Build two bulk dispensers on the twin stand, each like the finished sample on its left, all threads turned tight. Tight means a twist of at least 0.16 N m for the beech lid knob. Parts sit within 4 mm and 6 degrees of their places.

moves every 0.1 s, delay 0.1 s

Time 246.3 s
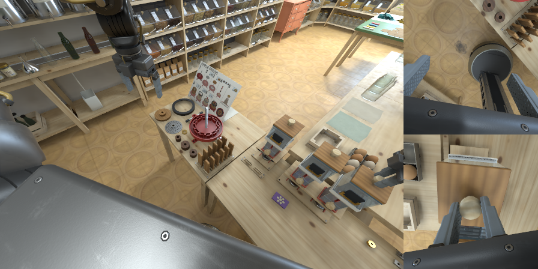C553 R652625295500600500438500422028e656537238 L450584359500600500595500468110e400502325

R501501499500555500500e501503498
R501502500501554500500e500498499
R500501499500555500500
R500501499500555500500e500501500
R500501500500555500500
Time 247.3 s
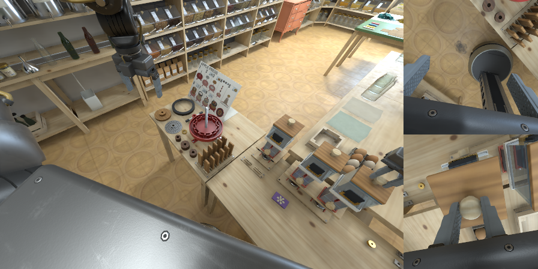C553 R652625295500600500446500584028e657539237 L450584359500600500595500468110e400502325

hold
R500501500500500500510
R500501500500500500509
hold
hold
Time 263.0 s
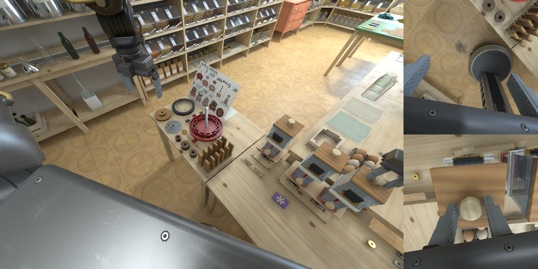C553 R652626295500600500423500563037e656539237 L450584359500600500595500468110e399502325

R500499500500445500500e499495501
R500500500500445500500
R500500499500445500500e499493500
R500500499500445500500
R500499500500444500500
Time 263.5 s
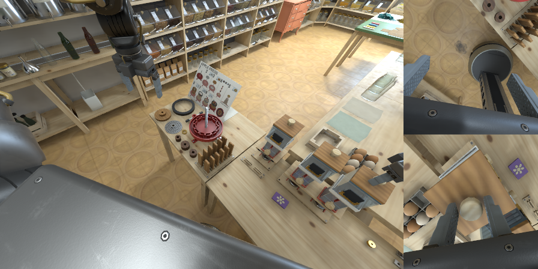C553 R652626295500600500405500468037e656537238 L450584359500600500595500468110e399502325

R500500500500444500500
R500500500500445499500e498492502
R499500500500446499500
R499499500500445500500
R500500500500445500500
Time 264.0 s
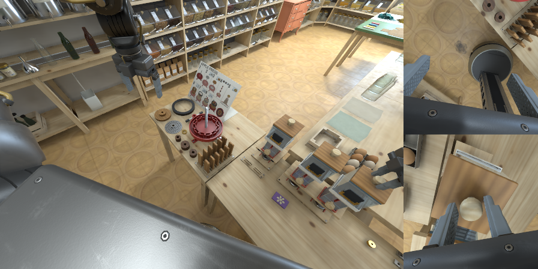C553 R652626295500600500478500402037e655533238 L450584359500600500595500468110e399502325

R501500499500445500500e500502501
R500500499500445500500
R500500500500445500500
R500500500500444499500e500500500
R500500500500445499500
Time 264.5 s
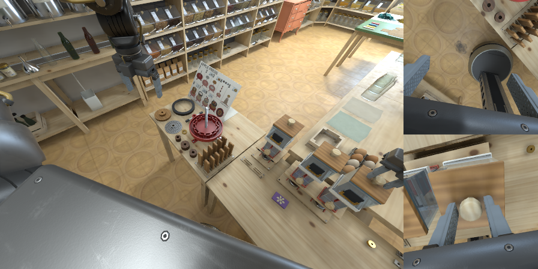C553 R652626295500600500572500431037e655533239 L450584359500600500595500468110e399502325

R500500500500445500500
R500500500500444500500
R500500500500445500500e501503499
R500499500500445500500
R500500499500445500500
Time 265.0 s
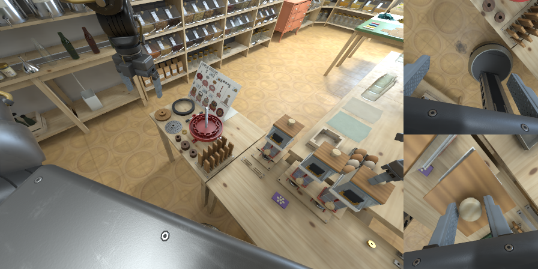C553 R652626295500600500597500526037e655533239 L450584359500600500595500468110e400502325

R499500500500445500500
R499500500500445500500e500501500
R500499500500451500500
R501500500500470500500
hold
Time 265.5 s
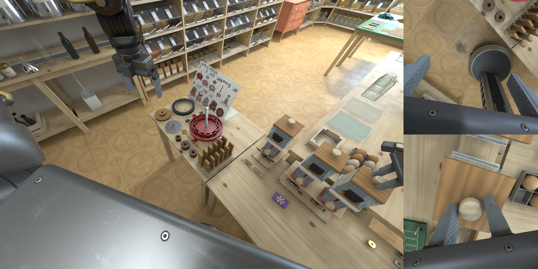C553 R652626295500600500535500594037e655533238 L450584359500600500595500468110e400502325

hold
R499500500500500500484
hold
hold
hold
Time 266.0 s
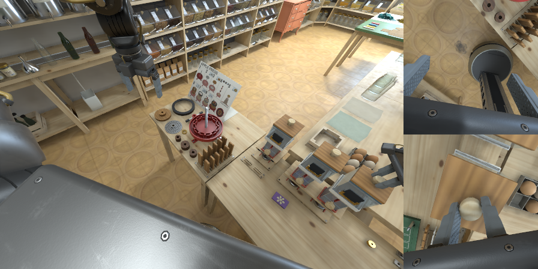C553 R652626295500600500532500595029e655533239 L450584359500600500595500468110e400502325

hold
R500500500500505500492
R500500500500513500500
R500501499500526500500
R500501499500541500500
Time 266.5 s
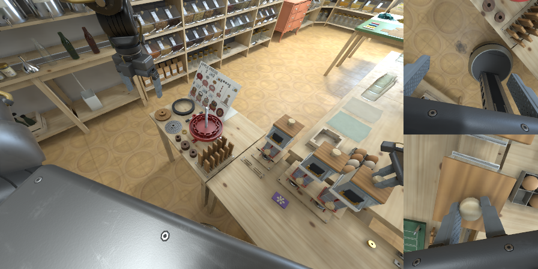C553 R652626295500600500544500590028e655533239 L450584359500600500595500468110e400502325

R500500500500551500500
R500500500500553500500
R500500500500553500500e501504499
R500500500500554501500
R500500500500554501500
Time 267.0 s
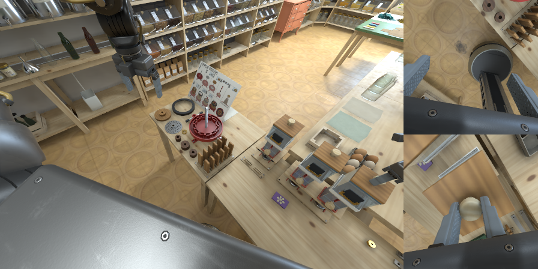C553 R652626295500600500598500518028e656536238 L450584359500600500595500468110e399502325

R500501500500554500500e501504499
R500501500500553500500
R500500500500553500500
R500500500501554501500e500501499
R500500500501554501500e499495500
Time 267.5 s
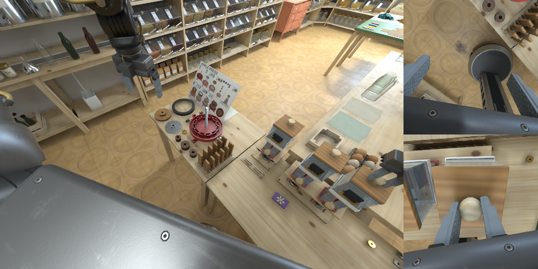C553 R652626295500600500568500427028e656539238 L450584359500600500595500468110e400502325

R500500500500553500500
R500500500500554500500
R500500500500554500500
R500500501500553500500e500495499
R500500500501554500500
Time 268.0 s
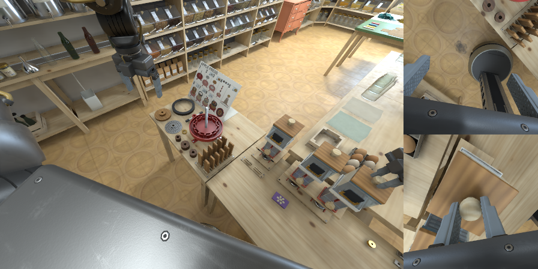C553 R652626295500600500475500403028e656539237 L450584359500600500595500468110e399502325

R500500500501554500500e500499499
R500501500500554500500
R501500500500553500500e500500500
R501500500500553500500e500497499
R500500500500554500500
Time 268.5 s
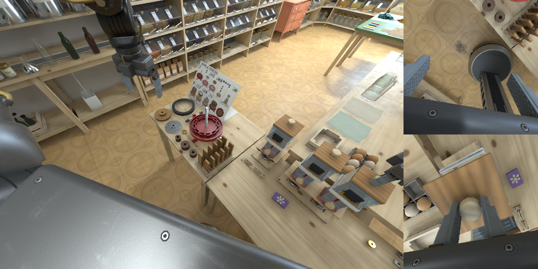C553 R652626295500600500405500468028e656538238 L450584359500600500595500468110e400502325

R500500500500554500500
R500500500501553500500e501504498
R500500500500554500500e500496499
R500500500500554500500
R500500500500540500500e500498499
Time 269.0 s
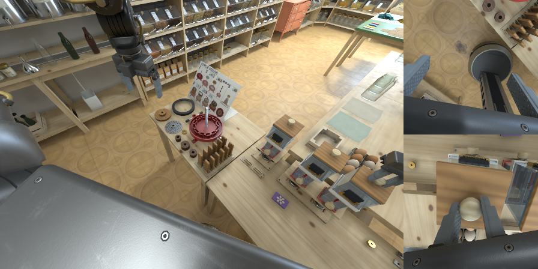C553 R652627295500600500422500562028e656539237 L450584359500600500595500468110e399502325

R500500500500519500500
hold
hold
R500500500500499500510
R500500500500500500509
hold
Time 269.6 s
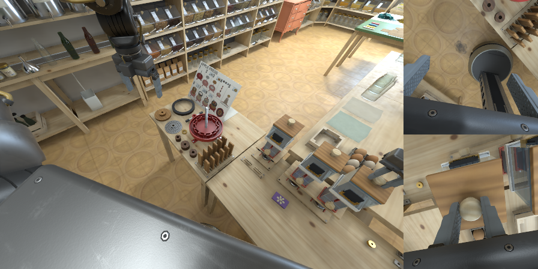C553 R652626295500600500441500580028e656538237 L450584359500600500595500468110e400502325

hold
R500500500500494500500
R500500500500475500500
R500499500500455500500
R500499500500447500500e499494501
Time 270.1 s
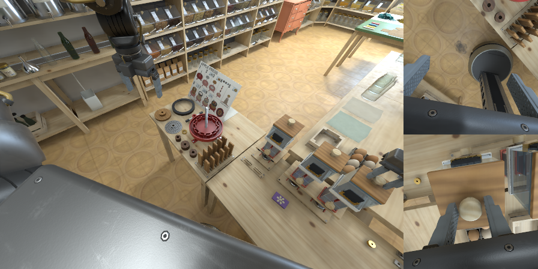C553 R652627295500600500429500570037e656538238 L450584359500600500595500468110e400502325

R500500500500445499500
R500500500500445499500
R500500500500445500500e499494500
R500500500500445500500
R500499500500445500500
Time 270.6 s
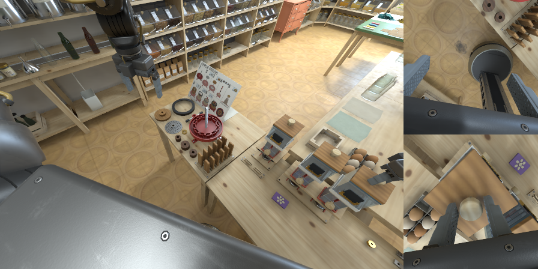C553 R652627295500600500403500478037e656535238 L450584359500600500595500468110e400502325

R500500500500445500500e499495501
R500500500500445500500
R500500500500444500500e500500500
R500500499500445499500
R500500499500445499500
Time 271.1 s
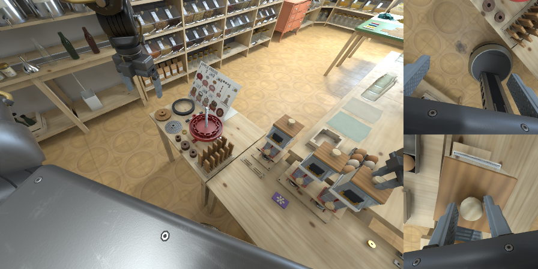C553 R652627295500600500469500405037e655534239 L450584359500600500595500468110e400502325

R500499500500445500500
R499500500500445500500e500502501
R500500500500445500500
R500500499500445500500
R500499500500445500500e500500500
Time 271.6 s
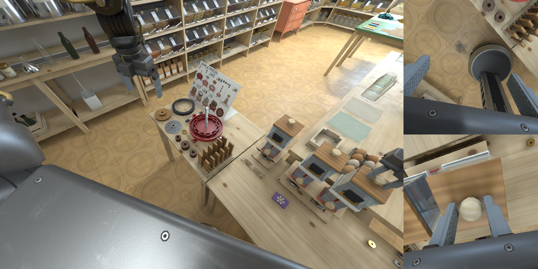C553 R652627295500600500565500424037e655534239 L450584359500600500595500468110e400502325

R500500500500445500500
R500500500500445500500
R500500500500445500500
R500500500500445500500e501503499
R500500500500445500500
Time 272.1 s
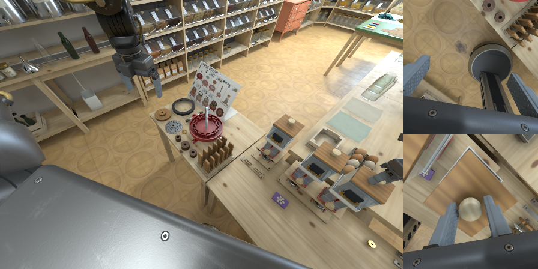C553 R652626295500600500599500515037e655533239 L450584359500600500595500468110e400502325

R500500499500445500500
R500499500501445500500
R500500500500451500500e501502498
R500500500500470500500
hold
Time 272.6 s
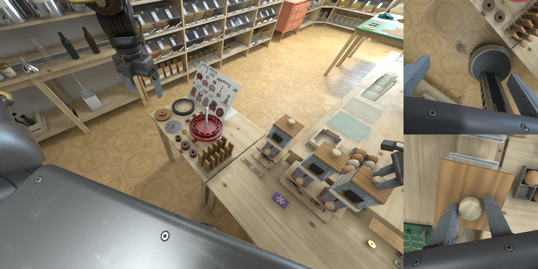C553 R652626295500600500541500591037e655534238 L450584359500600500595500468110e400502325

hold
R500500500500500500484
hold
hold
hold
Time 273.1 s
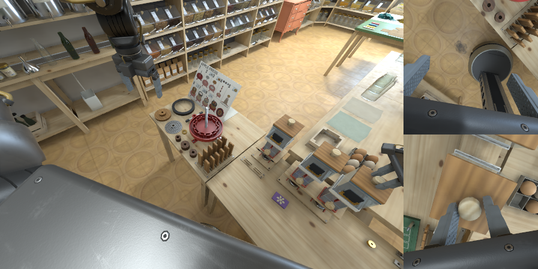C553 R652627295500600500532500595029e655534238 L450584359500600500595500468110e399502325

hold
R500500500500505500500
R500501500500513500492
R500501500500527500500
R500501500500542500500
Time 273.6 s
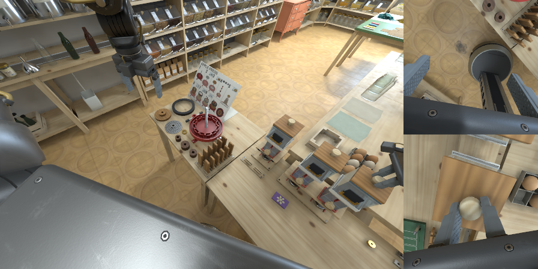C553 R652627295500600500544500590028e656534238 L450584359500600500595500468110e400502325

R500501500500552500500
R500501500500555500500
R500501500500555500500e500502501
R500501500500555500500
R500501500500554500500
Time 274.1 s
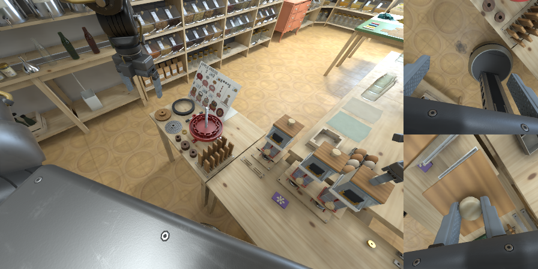C553 R652627295500600500599500515028e656537238 L450584359500600500595500468110e400502325

R500501500500555501500
R500501500500555501500
R500501500500555500500e500499500
R500501500500555500500e499494501
R500501500501555500500
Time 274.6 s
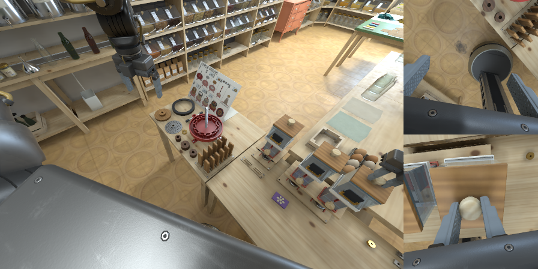C553 R652627295500600500565500424028e656539238 L450584359500600500595500468110e400502325

R501501500501555500500
R501501500500554501500e501502498
R501501500500555501500e500496499
R500501500500554500500
R500501500500543500500
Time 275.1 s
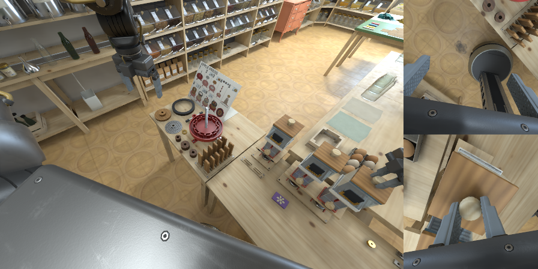C553 R652627295500600500469500405028e656538238 L450584359500600500595500468110e400502325

R501500500500525500500
R501500500501513500500
R500500500501510500500
R500500500500509500500
R500500500500509500500
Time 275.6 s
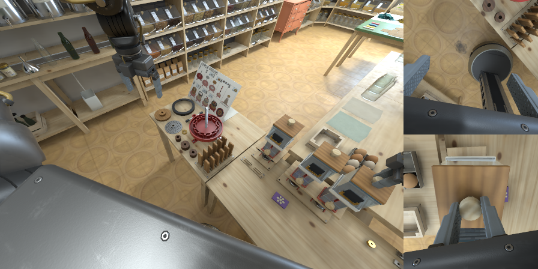C553 R652627295500600500434500425028e657540237 L450584359500600500595500468110e400502325

R500500500500509500500e500497499
R500500500500509499500
R500500500500509499500
R500500500500510500500
R501500500501510500500
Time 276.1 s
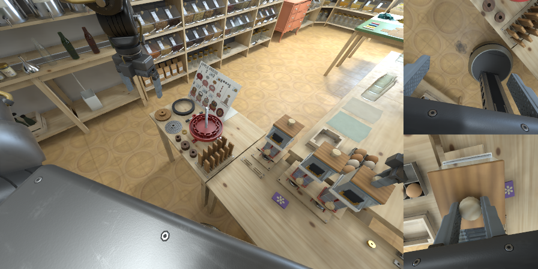C553 R652627295500600500423500437028e657539238 L450584359500600500595500468110e400502325

R501500500501509500500
R501501500500508500500
R500501500500506500500
R500500500500504499500
R501500500500503499500
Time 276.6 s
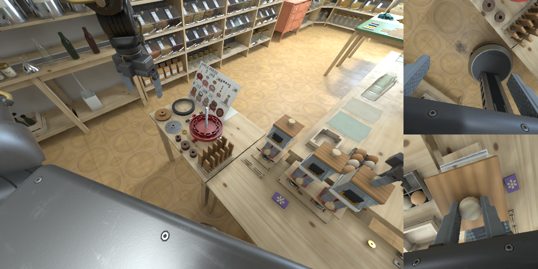C553 R652627295500600500415500448028e657540237 L450584359500600500595500468110e400502325

R501500500500504500500e499495501
R501500500500504500500
R500500500500503500500
R500500500500504500500
R501500500501504500500
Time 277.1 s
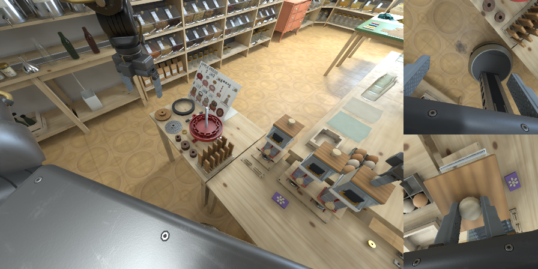C553 R652627295500600500412500452028e656538238 L450584359500600500595500468110e400502325

R501500500501504500500
R500500500500504499500
R500500500500500500500
hold
hold
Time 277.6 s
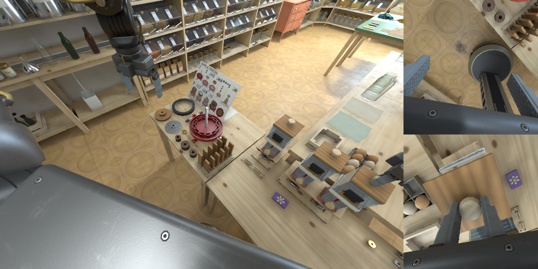C553 R652627295500600500411500455028e656539237 L450584359500600500595500468110e400502325

hold
hold
R500500500500496500500
R500500500500494500500
R500500500500496500500
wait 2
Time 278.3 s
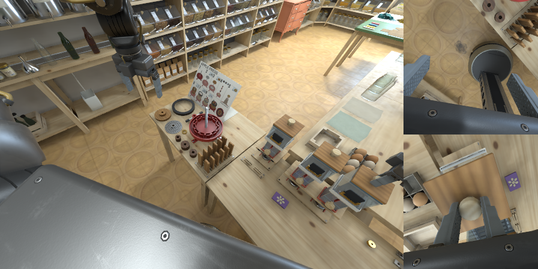C553 R652627295500600500413500450028e656539237 L450584359500600500595500468110e400502325

R500500500500499500540
R500500500500499500540
R500500500500500500540
R500500499500500500540
R500500499500500500540
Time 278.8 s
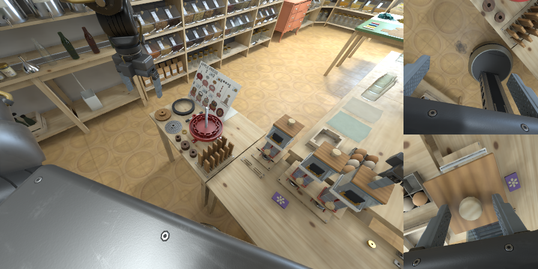C553 R652627295500600500413500450067e656539237 L450584359500600500595500468110e400502325

R500500500500500500539
hold
hold
hold
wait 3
R499492500
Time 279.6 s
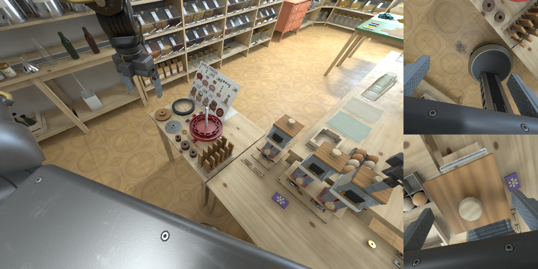C553 R652627295500600500414500450110e656539237 L450584359500600500595500468110e400502325

R499485499
R497479497e499487495
R492478493e499483492
R480479485e500481485
R469483475e501485480
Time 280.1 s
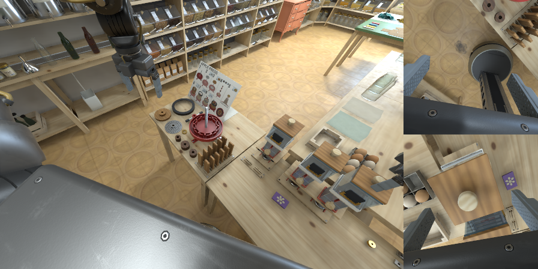C553 R651619293500600501414500450110e656534235 L450584359500600500595500468110e399502325

R462488469e502492479
R460493467e502498482
R463498470e502500486
R468502474
R477505481
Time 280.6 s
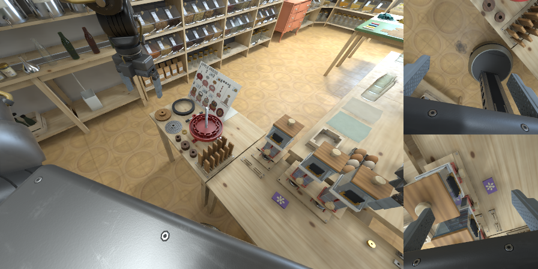C553 R632613278500600501414501450110e657530225 L450584359500600500595500468110e400502325

R485507489
R493505495
hold
hold
hold
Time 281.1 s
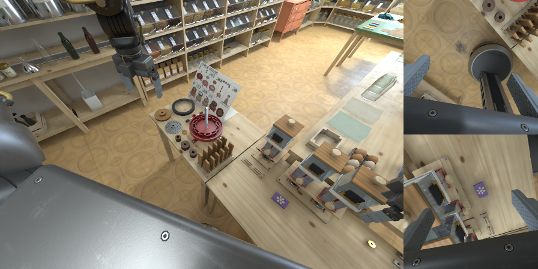C553 R625616272500600501414500450110e658531224 L450584359500600500595500468110e400502325

R499500500
hold
hold
hold
hold
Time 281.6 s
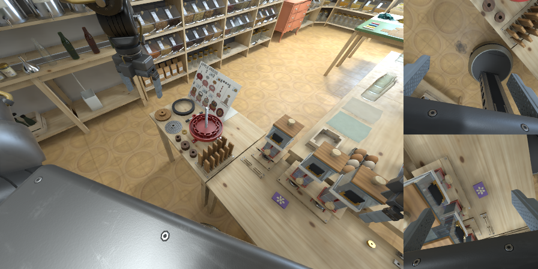C553 R625616272500600500414500450110e658531224 L450584359500600500595500468110e400502325

hold
hold
hold
hold
hold
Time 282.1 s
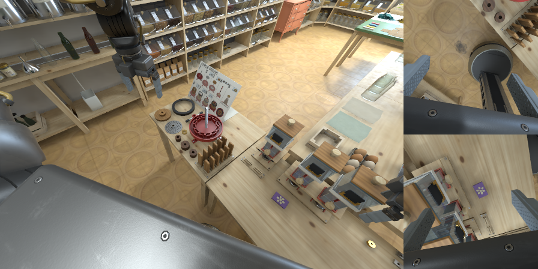C553 R625616272500600500414500450110e658531224 L450584359500600500595500468110e400502325

done
